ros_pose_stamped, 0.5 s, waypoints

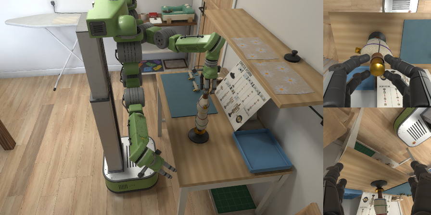R 178 -568 121, 36 37 -86, -64 76 6, 126, tips 18 -74 147, 18 74 147, -18 74 147, -18 -74 147. L 449 -321 356, 0 0 -100, 3 100 0, 26, tips 19 21 147, 18 -22 146, -18 -21 147, -18 21 146. Base. Camera 84 -1189 1049, 12 74 -67, 99 -15 1
right_pose: {position: {x: 0.1779, y: -0.5679, z: 0.1208}, orientation: {x: -0.323, y: 0.908, z: 0.118, w: 0.240}}
right_gripper: {position: 0.1261}
right_thumb: {thumb_x: 0.0184, thumb_y: -0.0738, thumb_z: 0.1467}
right_index: {index_x: 0.0184, index_y: 0.0737, index_z: 0.1467}
right_middle: {middle_x: -0.0184, middle_y: 0.0737, middle_z: 0.1467}
right_ring: {ring_x: -0.0184, ring_y: -0.0737, ring_z: 0.1467}
left_pose: {position: {x: 0.4487, y: -0.3211, z: 0.3560}, orientation: {x: 0.016, y: 1.000, z: 0.001, w: 0.002}}
left_gripper: {position: 0.0263}
left_thumb: {thumb_x: 0.0187, thumb_y: 0.0208, thumb_z: 0.1466}
left_index: {index_x: 0.0184, index_y: -0.0215, index_z: 0.1463}
left_middle: {middle_x: -0.0184, middle_y: -0.0212, middle_z: 0.1465}
left_ring: {ring_x: -0.0184, ring_y: 0.0212, ring_z: 0.1464}
base: {forward: 0.0000, left: 0.0000, turn_left: 0.000}

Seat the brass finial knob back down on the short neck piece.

right_pose: {position: {x: 0.1779, y: -0.5680, z: 0.1207}, orientation: {x: -0.323, y: 0.908, z: 0.118, w: 0.240}}
right_index: {index_x: 0.0184, index_y: 0.0736, index_z: 0.1467}
right_middle: {middle_x: -0.0184, middle_y: 0.0736, middle_z: 0.1467}
right_ring: {ring_x: -0.0184, ring_y: -0.0736, ring_z: 0.1467}
left_pose: {position: {x: 0.4487, y: -0.3215, z: 0.3634}, orientation: {x: -0.136, y: 0.991, z: 0.000, w: 0.001}}
left_gripper: {position: 0.0159}
left_thumb: {thumb_x: 0.0188, thumb_y: 0.0145, thumb_z: 0.1466}
left_index: {index_x: 0.0184, index_y: -0.0168, index_z: 0.1463}
left_middle: {middle_x: -0.0184, middle_y: -0.0152, middle_z: 0.1465}
left_ring: {ring_x: -0.0184, ring_y: 0.0162, ring_z: 0.1464}
base: {forward: 0.0000, left: -0.0001, turn_left: 0.000}
